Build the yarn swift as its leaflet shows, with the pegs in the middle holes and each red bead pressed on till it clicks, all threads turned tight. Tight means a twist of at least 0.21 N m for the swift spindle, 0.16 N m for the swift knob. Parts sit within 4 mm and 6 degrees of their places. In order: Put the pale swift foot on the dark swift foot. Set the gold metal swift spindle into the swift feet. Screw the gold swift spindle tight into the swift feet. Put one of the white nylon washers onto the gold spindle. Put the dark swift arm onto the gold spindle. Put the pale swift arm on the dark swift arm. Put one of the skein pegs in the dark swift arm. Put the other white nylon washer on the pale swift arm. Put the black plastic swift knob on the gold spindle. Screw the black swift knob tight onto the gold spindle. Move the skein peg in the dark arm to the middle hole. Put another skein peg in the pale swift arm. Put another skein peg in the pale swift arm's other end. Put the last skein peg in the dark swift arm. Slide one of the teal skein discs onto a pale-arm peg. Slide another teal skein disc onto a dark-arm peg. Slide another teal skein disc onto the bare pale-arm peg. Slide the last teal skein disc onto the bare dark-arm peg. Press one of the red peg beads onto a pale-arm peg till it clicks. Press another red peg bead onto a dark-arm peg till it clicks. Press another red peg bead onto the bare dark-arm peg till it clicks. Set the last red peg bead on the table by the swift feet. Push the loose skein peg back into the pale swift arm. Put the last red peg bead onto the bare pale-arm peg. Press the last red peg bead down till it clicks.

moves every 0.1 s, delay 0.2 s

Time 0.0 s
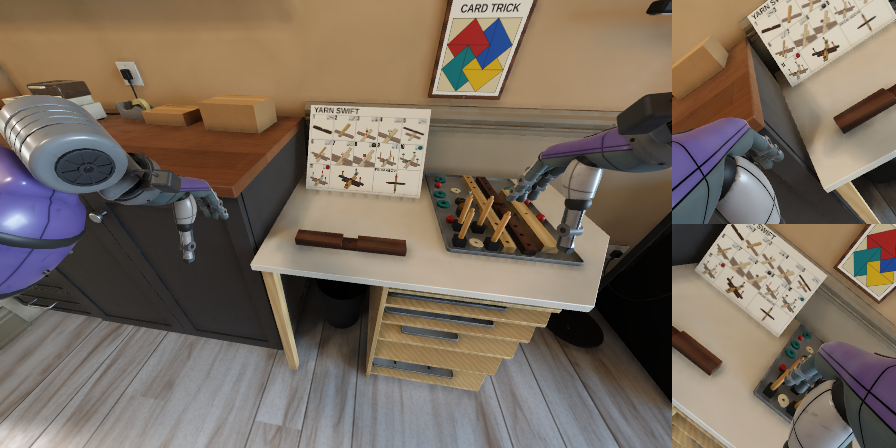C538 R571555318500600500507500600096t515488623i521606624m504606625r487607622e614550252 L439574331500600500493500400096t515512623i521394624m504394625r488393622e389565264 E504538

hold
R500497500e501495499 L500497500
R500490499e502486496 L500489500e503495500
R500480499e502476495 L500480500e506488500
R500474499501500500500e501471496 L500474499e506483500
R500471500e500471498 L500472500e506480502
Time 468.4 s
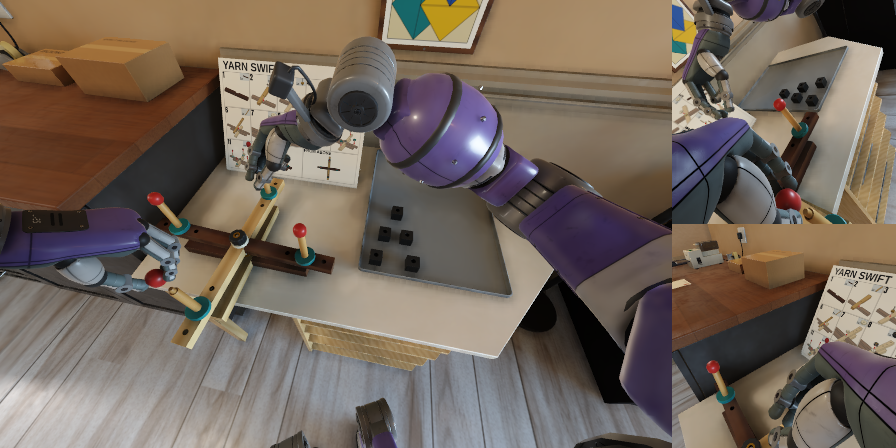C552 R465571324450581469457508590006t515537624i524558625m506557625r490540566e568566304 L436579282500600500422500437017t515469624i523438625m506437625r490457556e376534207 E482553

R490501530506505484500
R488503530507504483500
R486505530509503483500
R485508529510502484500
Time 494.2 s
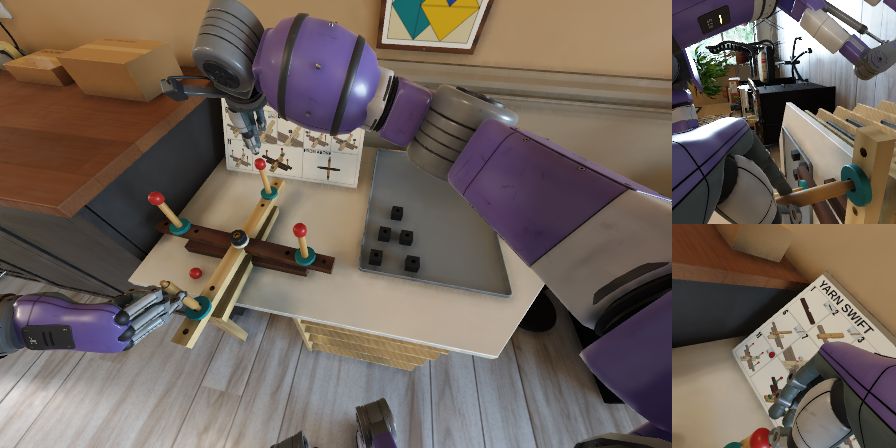C552 R455577355500600500468500595006t515537624i524558625m506557625r490540566e535546314 L435592282537555575410501544002t516465624i516441625m506455562r490457556e378539192 E482553

hold
L501500499
L502500499
L502500499
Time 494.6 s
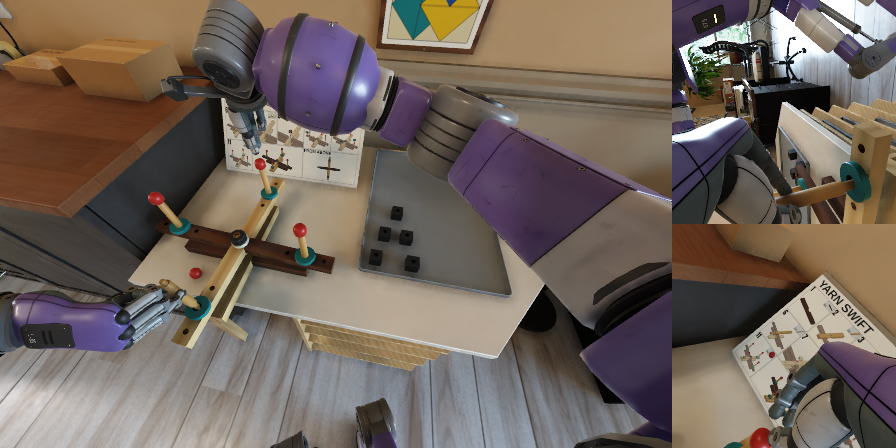C552 R455577355500600500468500595006t515537624i524558625m506557625r490540566e535546314 L435592282536555575410499544002t516465624i516441625m506455562r490457556e378538192 E482553

hold
hold
hold
L500501499500500499500
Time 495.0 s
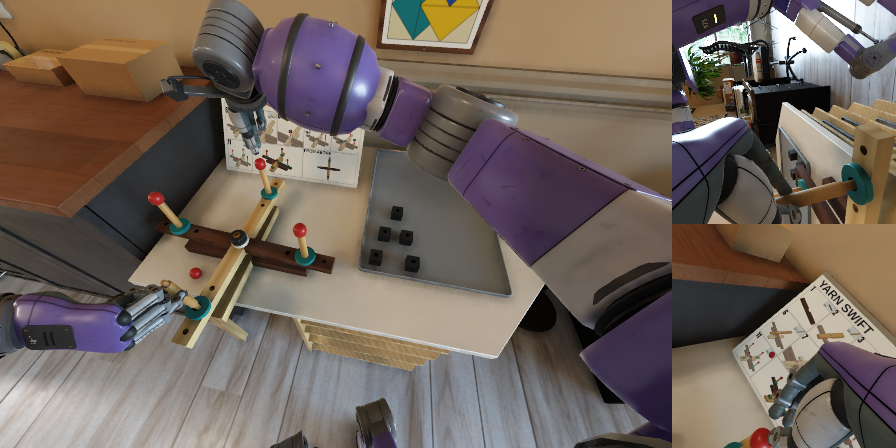C552 R455577355500600500468500595006t515537624i524558625m506557625r490540566e535546314 L436592281536555575410499544002t516465624i516441625m506455562r490457556e378538192 E482553

L499502499
L499502500500500499500
hold
L501500500
hold
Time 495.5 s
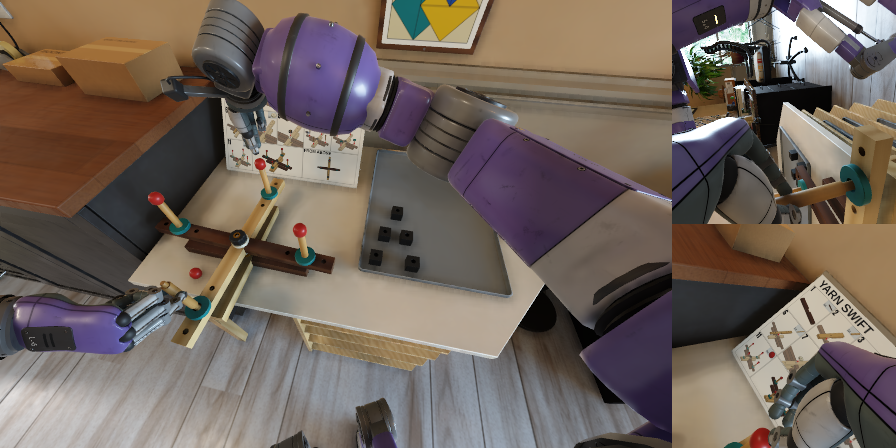C552 R455577355500600500468500595006t515537624i524558625m506557625r490540566e535546314 L435593281536555575410500544002t516465624i516441625m506455562r490457556e378538192 E482553

hold
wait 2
L499501500
hold
L500502500
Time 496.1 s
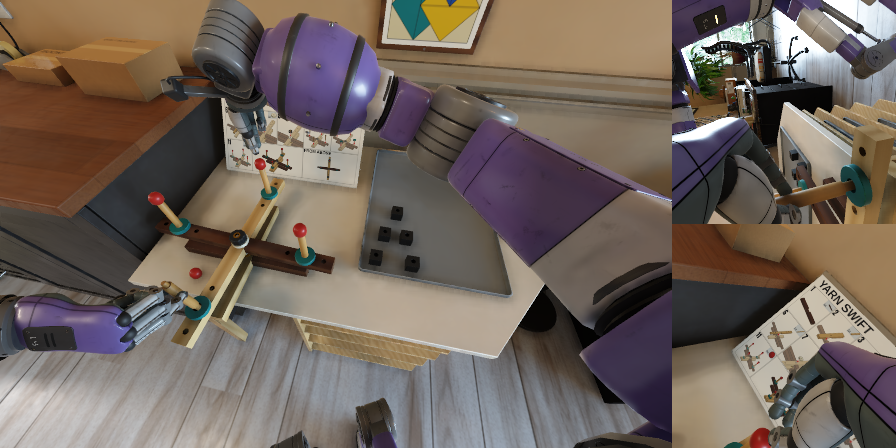C552 R455577355500600500468500595006t515537624i524558625m506557625r490540566e535546314 L436593281537555575410500544002t516465624i516441625m506455562r490457556e378539192 E482553

hold
L500502500
L500502500
hold
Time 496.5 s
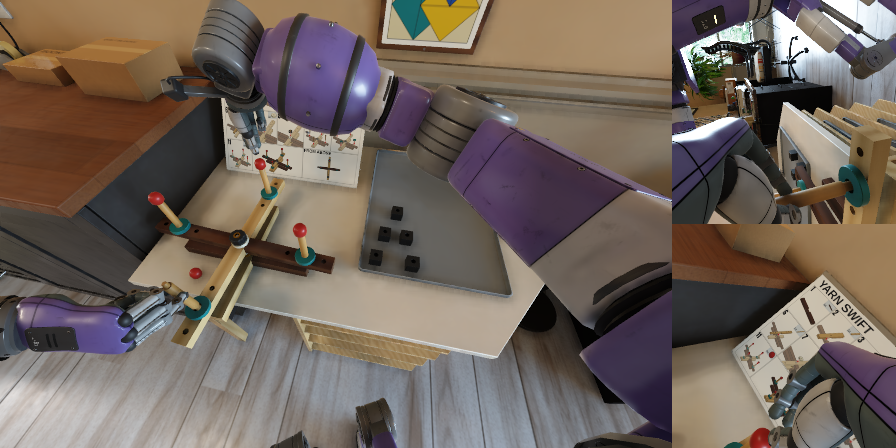C552 R455577355500600500468500595006t515537624i524558625m506557625r490540566e535546314 L435593281537555575410500544002t516465624i516441625m506455562r490457556e378539192 E482553

L500501500
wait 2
Lt499493498i501508498
hold
L500501500
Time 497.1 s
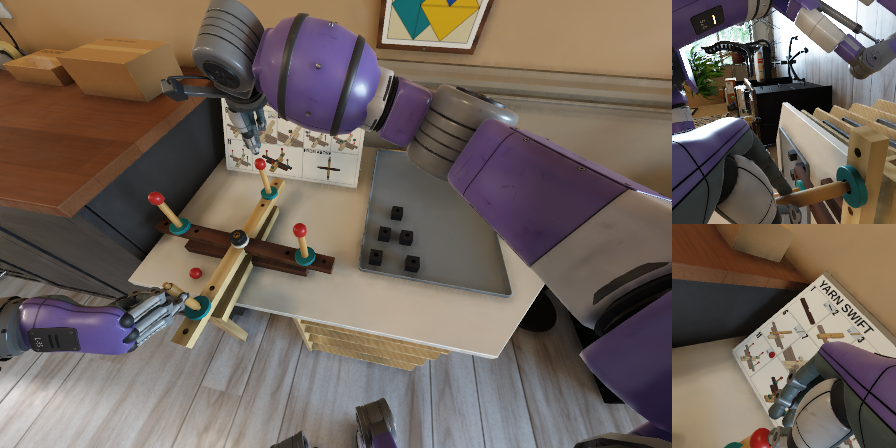C552 R455577355500600500468500595006t515537624i524558625m506557625r490540566e535546314 L435594281537555575410500544002t516465624i516441625m506455562r490457556e378539192 E482553

L500502500
L500503500
L500503500
L500503500
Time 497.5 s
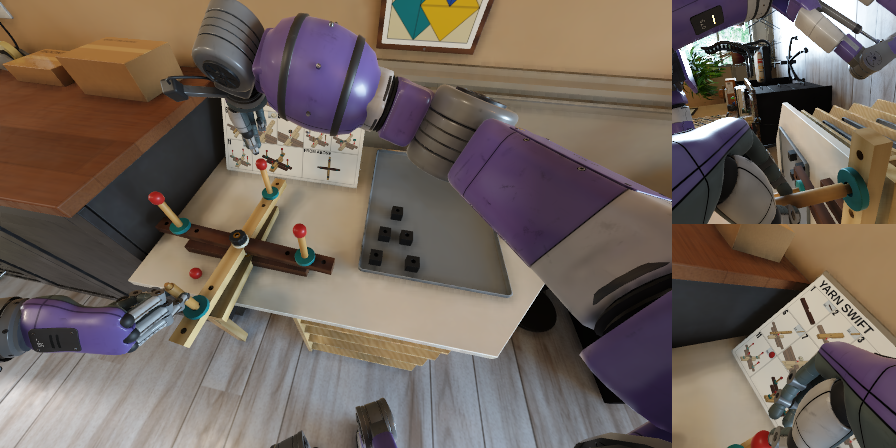C552 R455577355500600500468500595006t515537624i524558625m506557625r490540566e535546314 L435594281537555575410500544002t515465624i516441626m506455562r490457556e378539192 E482553

hold
L499502500
L499503500
L500502500
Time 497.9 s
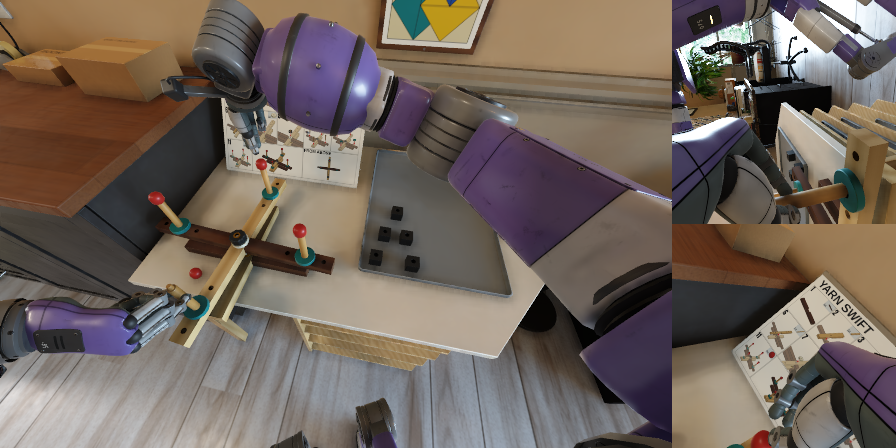C552 R455577355500600500468500595006t515537624i524558625m506557625r490540566e535546314 L435595281537555575410500544002t515465624i516441626m506455562r490457556e378540193 E482553

hold
hold
hold
L500500500499500499500
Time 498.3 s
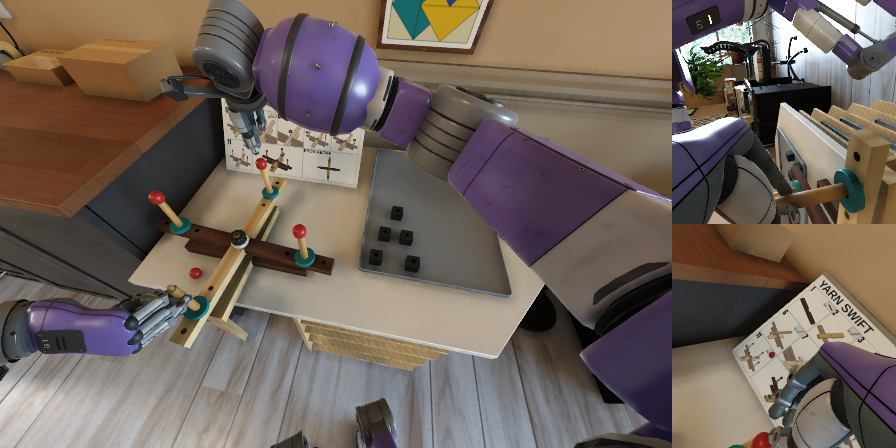C552 R455577355500600500468500595006t515537624i524558625m506557625r490540566e535546314 L435596281537555575410500544002t514465624i516441626m506455562r490457556e378540193 E482553

L500499500
L500498500499500498500t502493498i502509497
L500498500500500498500
hold
hold
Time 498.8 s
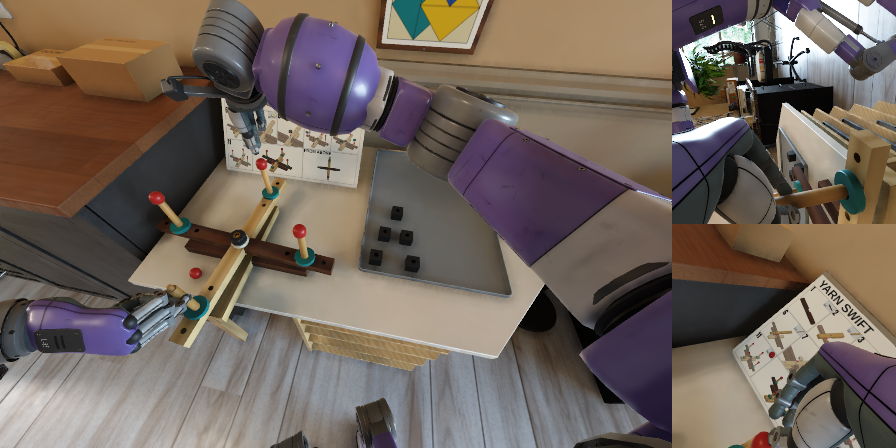C552 R455577355500600500468500595006t515537624i524558625m506557625r490540566e535546314 L435596281538555575410502544002t514465624i516441626m506455562r490457556e378540193 E482553

hold
L500500500499500498500
L500499500499500497500
L500499501499500497500
L499500501499500497500
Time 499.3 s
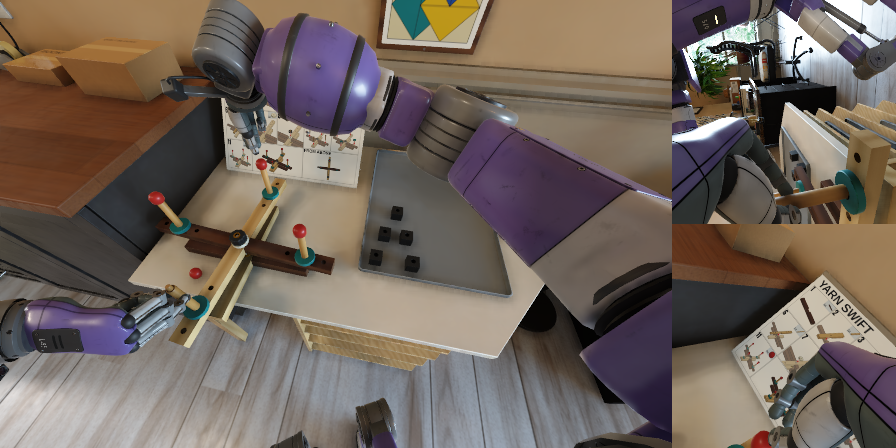C552 R455577355500600500468500595006t515537624i524558625m506557625r490540566e535546314 L435595281539554575410504544003t515466624i517442626m506455562r490457556e378540193 E482553

L499500500499500497500
L500500500499500498500
hold
L500500500500500499500
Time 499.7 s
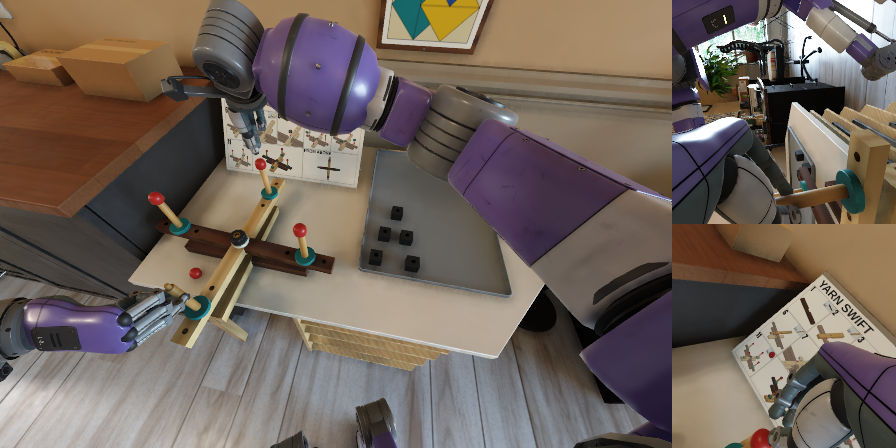C552 R455577355500600500468500595006t515537624i524558625m506557625r490540566e535546314 L435595281541554574410508544003t515466624i517442626m506455562r490457556e378541193 E482553

hold
L500500500
hold
hold
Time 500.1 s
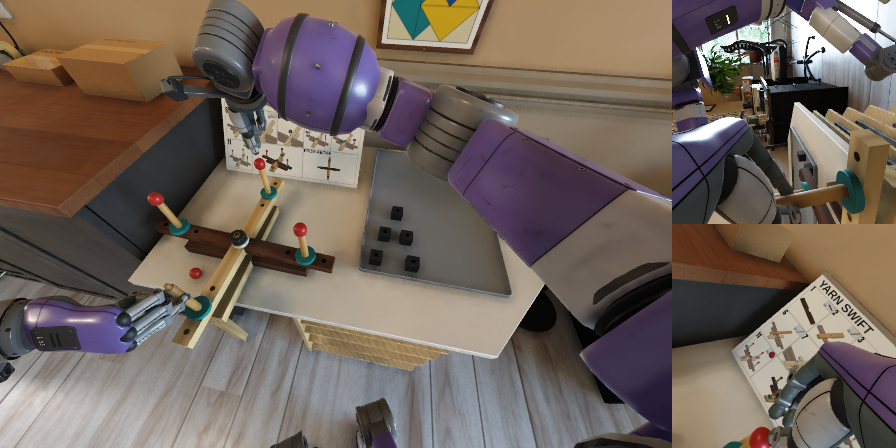C552 R455577355500600500468500595006t515537624i524558625m506557625r490540566e535546314 L435595281542553574411510544003t515466624i517442626m506455562r490457556e378541193 E482553

hold
L500501500
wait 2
L500501500
L500502500
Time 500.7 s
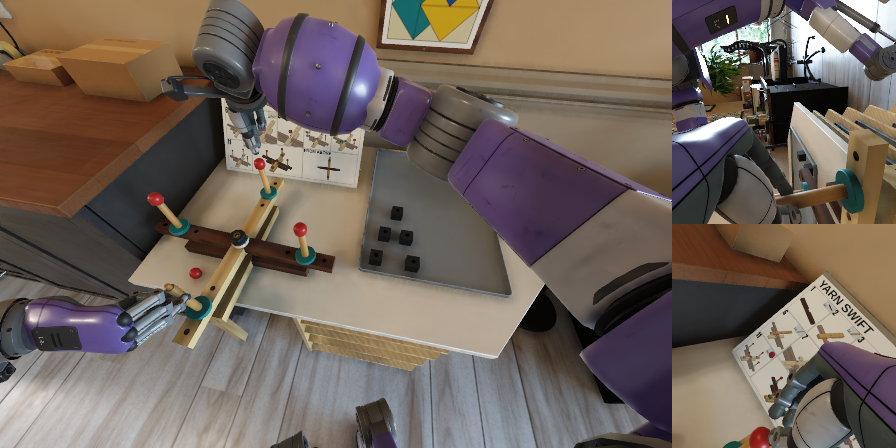C552 R455577355500600500468500595006t515537624i524558625m506557625r490540566e535546314 L435595281542553574411510544003t515466624i517442626m506455562r490457556e378541194 E482553

hold
hold
hold
L500500500500500501500
